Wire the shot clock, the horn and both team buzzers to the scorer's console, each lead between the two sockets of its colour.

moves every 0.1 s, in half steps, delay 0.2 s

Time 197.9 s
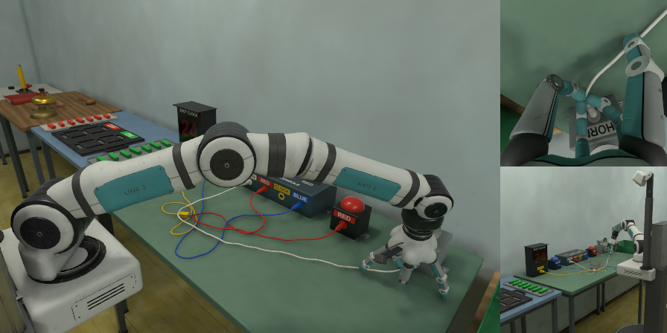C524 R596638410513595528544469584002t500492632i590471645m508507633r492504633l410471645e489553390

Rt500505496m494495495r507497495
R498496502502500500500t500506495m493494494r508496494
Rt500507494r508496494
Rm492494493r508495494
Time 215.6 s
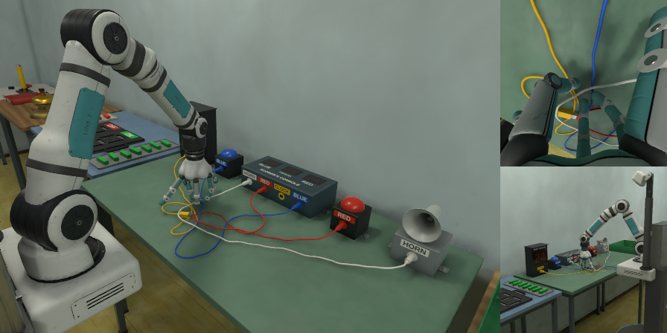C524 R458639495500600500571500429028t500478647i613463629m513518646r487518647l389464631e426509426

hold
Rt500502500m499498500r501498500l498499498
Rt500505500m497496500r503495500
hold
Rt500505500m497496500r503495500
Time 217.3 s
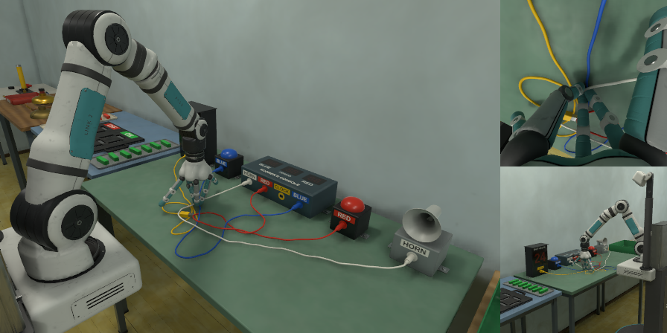C524 R458640495500600500571500429002t500490650i613463629m506507651r494507651l387463629e425509426

Rt500518491i494502505m490489493r510488493l506502506
Ri494502505l508503507
Ri494502505l507502505
Ri494502505l506502504
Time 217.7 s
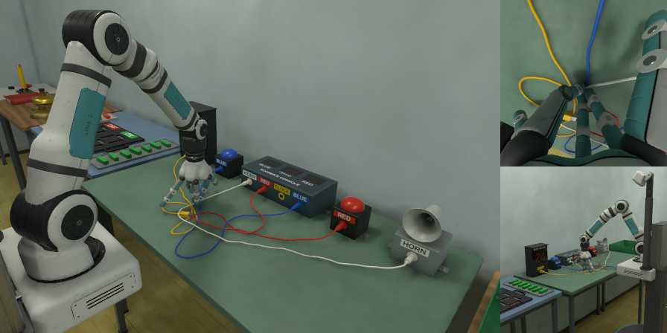C524 R458640495500600500571500429001t500490650i608465633m506505651r494505651l392465634e426509426

Ri494502504l506502504
Ri494502504l506502504
Ri494502504l507502504
Ri493502504
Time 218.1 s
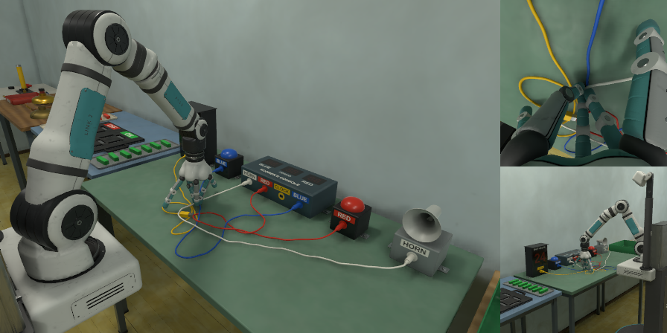C524 R458640495500600500571500429001t500490650i601467638m505505651r494505651l400467639e426509426

Ri493502504l505502503
Ri494502503l505502502
Ri495502503
Rl503501501
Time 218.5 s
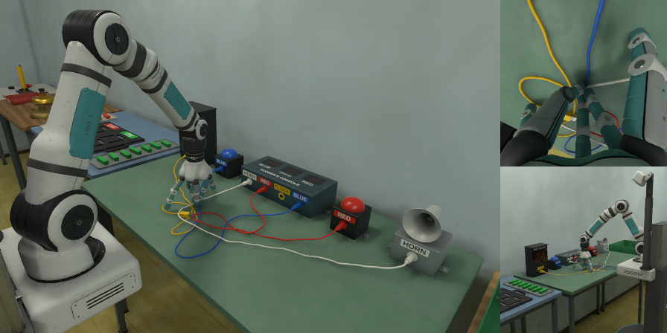C524 R458640495500600500571500429001t500490650i594469643m506505651r494505651l407470643e426509426

hold
Rl501500501
Ri499500500
hold
R499494496
R499486496
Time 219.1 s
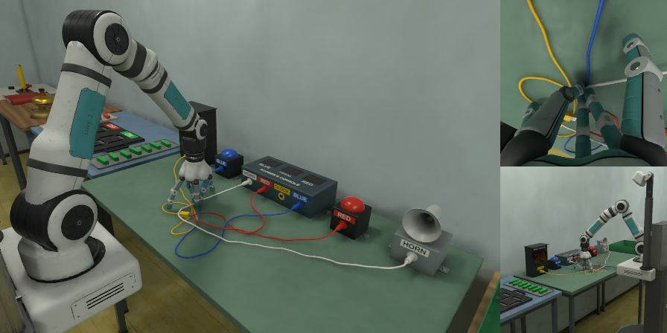C524 R458640495500600500571500429001t500490650i589471645m506505651r494505651l411471645e425509426

R502472498
R504458498
R504446498
R510444497500502500500
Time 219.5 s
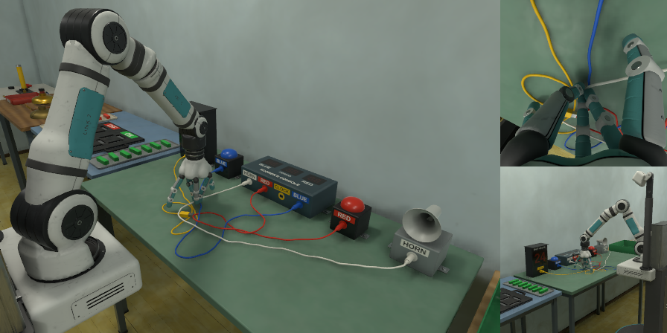C524 R458636495500600500571500429001t500490650i589471645m505505650r494505651l411471645e424508423

R519454490500506500500
R532468480500508500500
R544482468500512500500
R554492463500514500500
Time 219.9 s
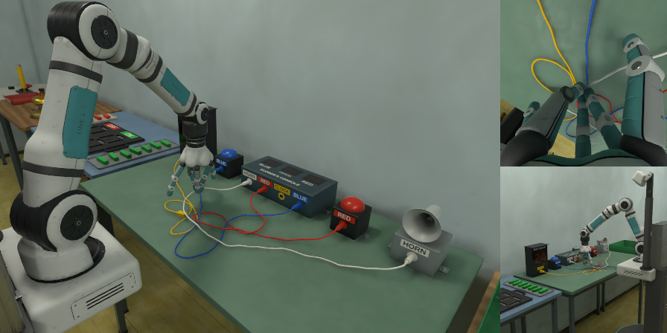C524 R461626493500600500569500427001t500490650i589471645m505505650r494505651l411471645e423506418

R559500460500516500500
R557504460500514500500
R550510463500510500500
R540518467500508498500
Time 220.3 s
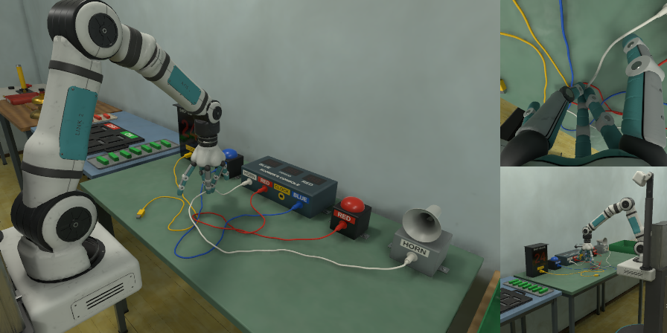C524 R471624487499600500562500421001t500490650i589471645m505505650r494505651l411471645e425505415

R529528472
R521530477
R514524484
R508514487500500500500
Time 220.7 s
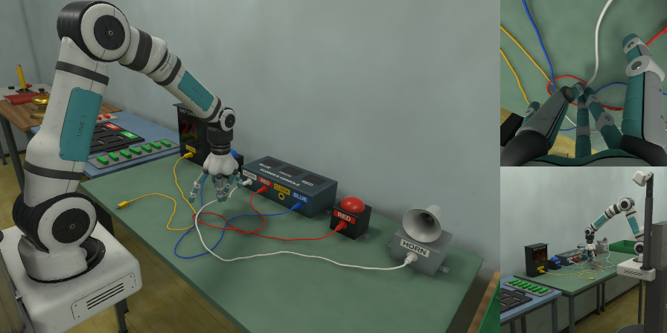C524 R481629480500600500557500418001t500490650i589471645m505505650r494505651l411471645e430507416

R503506494
hold
hold
R500502498
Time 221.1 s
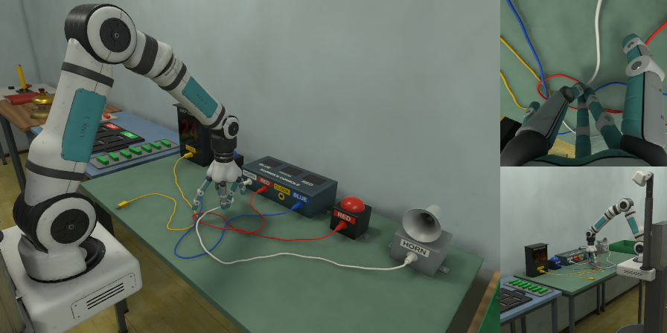C524 R483633478500600500557500418001t500490650i589471645m505505650r494505651l411471645e431507416

R500508498t500511493i504499498m494494496r507493496l496499498
R500510498t500495496i513496493m503507499r497506499l487496493
R500508498t500480498i521493487m512519497r489519497l487496492
R499502496t500478498i516495489m513522498r486522497l481494486
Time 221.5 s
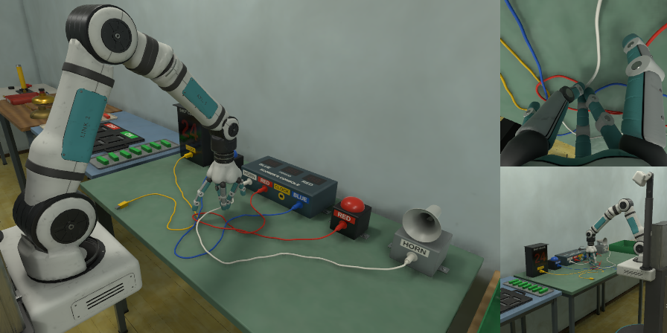C524 R483634478500600500557500418001t500489650i591471644m506505650r494505651l409470645e432508417

R499496496t500481498i511497491m515523499r487521496
R499490496t500492498i504499497m507511498r492511498l490497492
R498484496t500498499i506498494r497504499
R495470495i506498494l498499498
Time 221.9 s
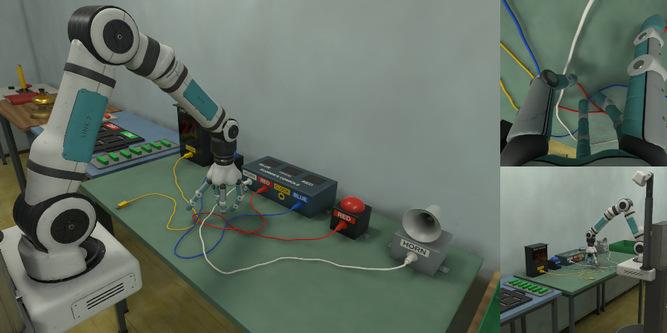C524 R483634478500600500557500418047t500467647i607466635m519526648r482525647l390464632e432507417

R493458493i503499497
R491458493500492500500t500501500
R487466496500482500500
R480478501500466500500
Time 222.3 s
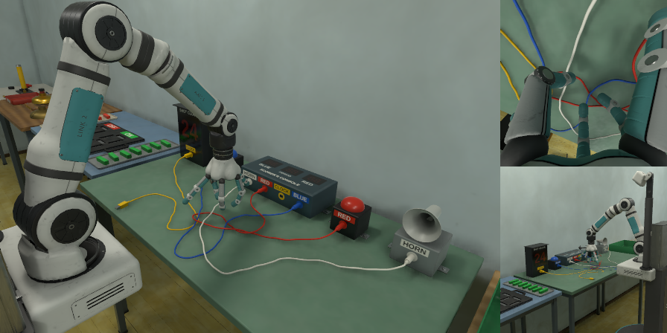C524 R481628477500600500557500418051t500466646i613464629m519527646r480527646l387463629e428505413

R474488503500452500500
R470494504500444502500
R469498506500442502500
R469498506500440500500
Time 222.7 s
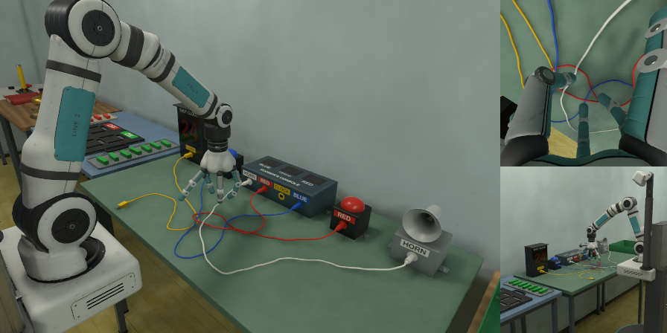C524 R477624478500600500578500437050t500467646i613464629m519527646r480527646l387463629e425504411

R470498506502440500500
R469498506502440500500
R469500506500438500500
R469500506500438502500
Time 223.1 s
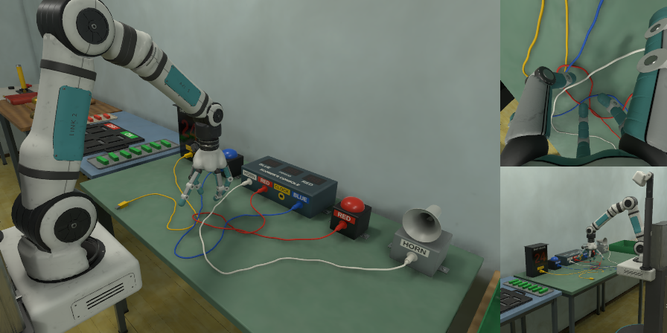C524 R470624480500600500597500477050t500467646i613464629m519527646r480527646l387463629e422503410

R469500506500440502500
R469498506500440500500
R470498506500440500500
R469498506500440500500
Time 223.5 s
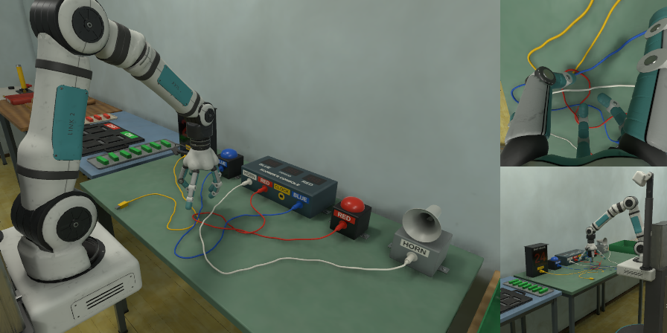C524 R463624481500600500597500523050t500467646i613464629m519527646r480527646l387463629e420503410

R469500506500438502500
R469500506500438502500
R469500506500440500500
R469498506502440500500
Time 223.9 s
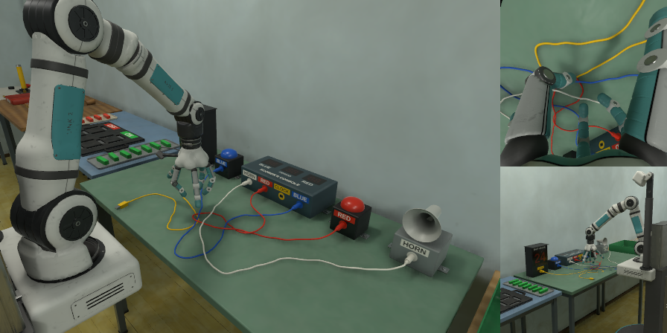C524 R456624483500600500577500564050t500467646i613464629m519527646r480527646l387463629e418502410

R469498506502438502500
R469498506500438502500
R469498506500440500500
R469498506500440500500
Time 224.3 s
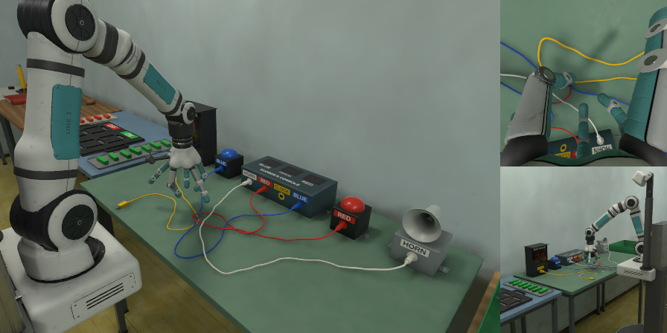C524 R450624485500600500541500591050t500467646i613464629m519527646r480527646l387463629e417502409

R469500506500440500500
R469500506500440500500
R469500506500438502500
R469498506500438502500
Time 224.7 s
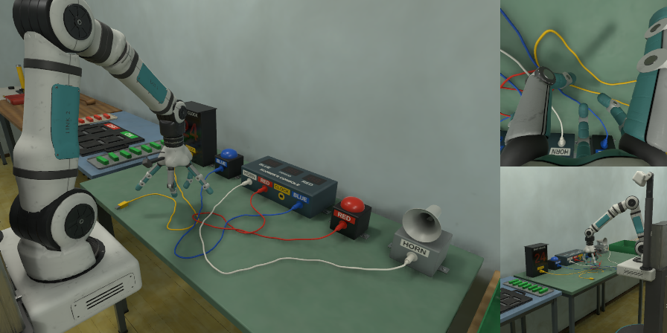C524 R443625487500600500497500600050t500467646i613464629m519527646r480527646l387463629e415502409

R469498506500440500500
R470498506502442500500
R470500506502440502500
R469500506500440502500
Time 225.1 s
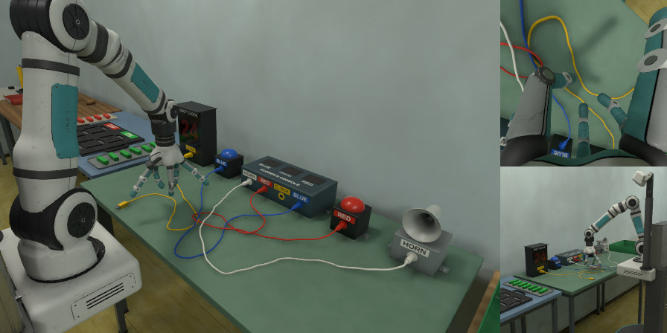C524 R436625489500600500453500588050t500467646i613464629m519527646r480527646l387463629e413502409

R467500506500438500500
R469498508500438500500
R470498506500440500500
R470498506500440500500
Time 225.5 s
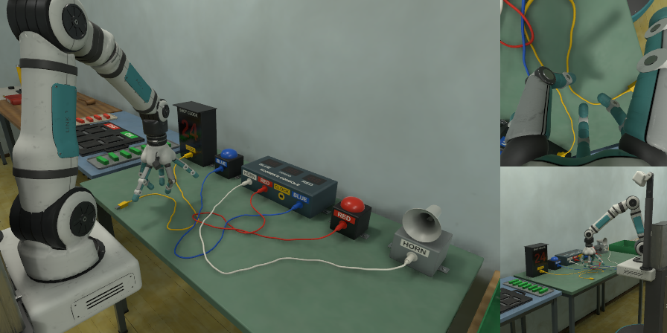C524 R429625490500600500419500558050t500467646i613464629m519527646r480527646l387463629e412502410

R469500506500438500500
R469500506500438502500
R469498506500440502500
R469498506502440500500
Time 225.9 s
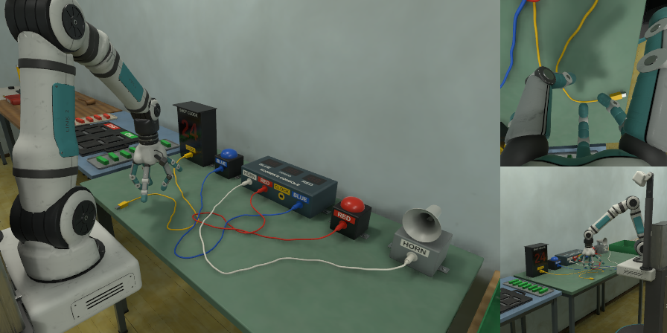C524 R422625492500600500401500516050t500467646i613464629m519527646r480527646l387463629e411502411

R469498506502440500500
R469500506500440502500
R469500506500440502500
R469500506500438500500
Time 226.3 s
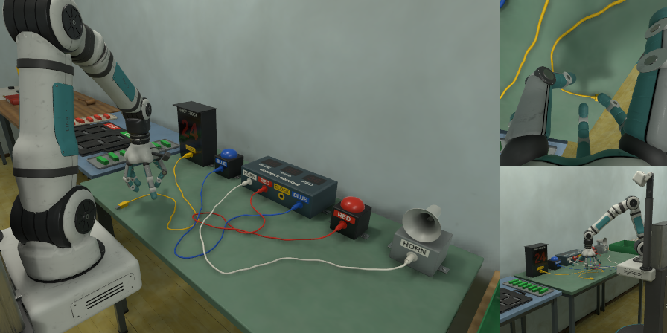C524 R415625494500600500404500471050t500467646i613464629m519527646r480527646l387463629e409502412

R471498508500440500500
R471498508500440500500
R470498506500440502500
R469500506500440502500
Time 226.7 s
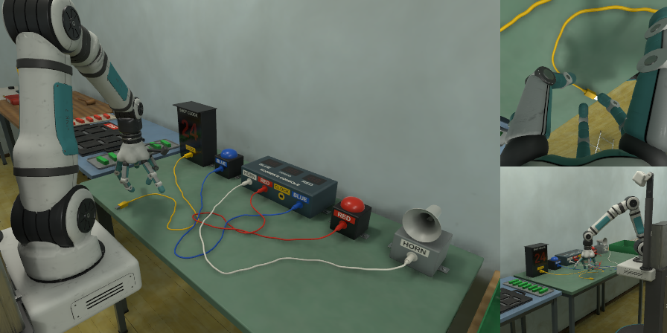C524 R409625496500600500426500432050t500467646i613464629m519527646r480527646l387463629e408503413

R470502506502444500500
R478506505502456500500
R486510502500472502500
R494516499500486502500
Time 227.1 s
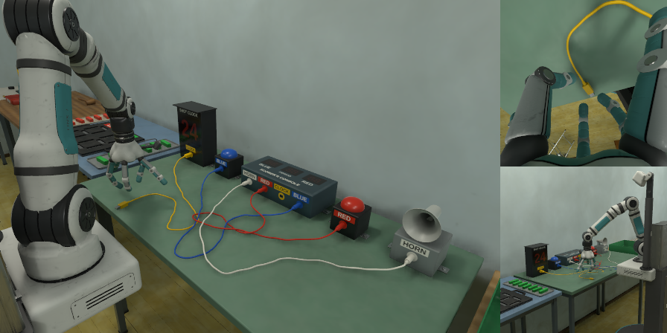C524 R403626497500600500458500409050t500467646i613464629m519527646r480527646l387463629e406503415

R498518498
R500514498
R500508498
hold
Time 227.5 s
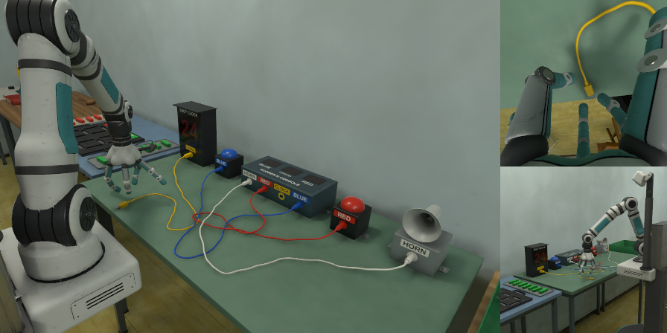C524 R401629498500600500470500404050t500467646i613464629m519527646r480527646l387463629e406504417

hold
R502500498
hold
hold
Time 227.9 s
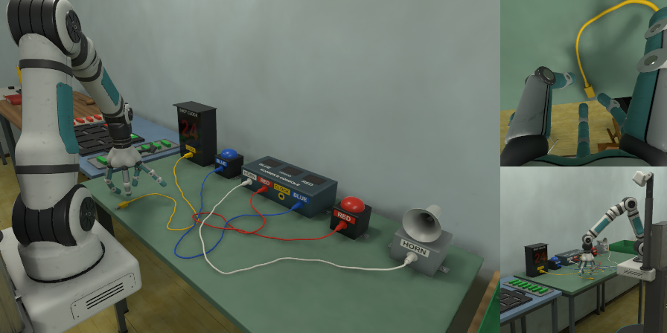C524 R401630498500600500470500405050t500467646i613464629m519527646r480527646l387463629e406504418

R500498498
R500502498
R498512498
R498526496500502500500
R496538497
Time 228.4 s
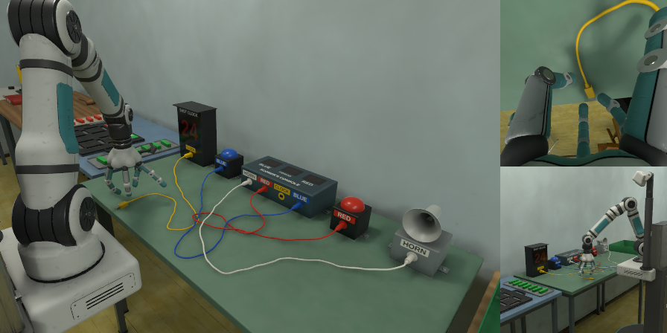C524 R401632498500600500470500405050t500467646i613464629m519527646r480527646l387463629e406505419

R496540499500502500500
R498532498
R500520498
R500512498
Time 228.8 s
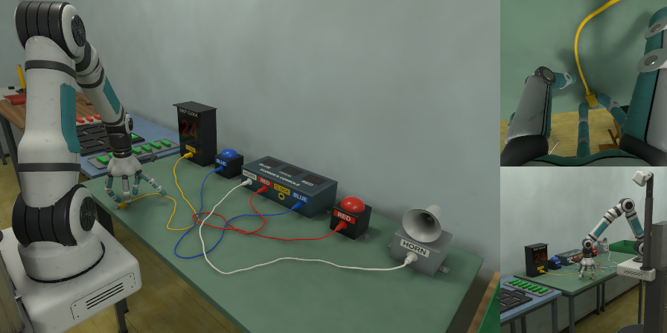C524 R400639498500600500469500405050t500467646i613464629m519527646r480527646l387463629e405506423

R500506498
hold
Rt500503499i499500501m499498499r502498499l501500501
Rt500509497i495501504m495493498r505494498l505502504
Rt500516493i494502505m492488495r509488495l506502505
